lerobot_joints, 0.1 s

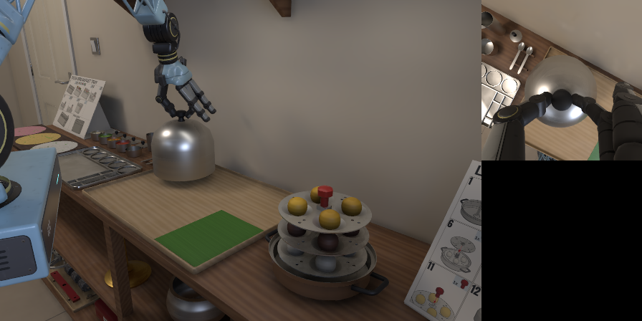R joints -58 36 -5 94 2 35 96, 525 633 1062, 19 20 -96, 74 -67 0, 31, tips 0 -28 175, 30 104 173, 0 26 177, -30 109 170. Torso joints 566. Camera 260 -597 1328, 34 88 -34, 93 -37 -1
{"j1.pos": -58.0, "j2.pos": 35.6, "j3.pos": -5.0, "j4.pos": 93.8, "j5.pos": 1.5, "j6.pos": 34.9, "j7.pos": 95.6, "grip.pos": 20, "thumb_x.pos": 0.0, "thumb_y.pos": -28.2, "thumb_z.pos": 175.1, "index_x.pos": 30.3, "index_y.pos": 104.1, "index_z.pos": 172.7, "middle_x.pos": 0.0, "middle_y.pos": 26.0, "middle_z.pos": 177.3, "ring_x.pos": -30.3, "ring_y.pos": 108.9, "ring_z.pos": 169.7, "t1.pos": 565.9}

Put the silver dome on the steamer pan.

{"j1.pos": -56.7, "j2.pos": 30.7, "j3.pos": -5.0, "j4.pos": 97.8, "j5.pos": 1.6, "j6.pos": 35.7, "j7.pos": 94.1, "grip.pos": 11, "thumb_x.pos": 0.0, "thumb_y.pos": -5.7, "thumb_z.pos": 166.2, "index_x.pos": 30.3, "index_y.pos": 109.2, "index_z.pos": 169.1, "middle_x.pos": 0.0, "middle_y.pos": -8.6, "middle_z.pos": 162.3, "ring_x.pos": -30.3, "ring_y.pos": 109.1, "ring_z.pos": 169.6, "t1.pos": 566.0}
